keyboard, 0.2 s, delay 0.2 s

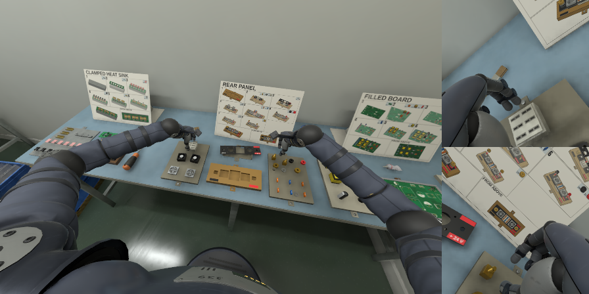R 280 530 442, 0 100 0, 11 0 99, 15, tips 15 25 124, 16 67 125, 6 43 75, -10 41 66, -22 39 59. L -159 568 519, 0 100 0, -18 0 -98, 58, tips 15 -10 124, 24 -83 125, 6 -83 125, -10 -40 67, -22 -39 60. Base. Camera 1426, 0 76 66, 100 0 0

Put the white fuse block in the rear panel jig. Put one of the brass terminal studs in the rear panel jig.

R> a1 f5 w2 x1
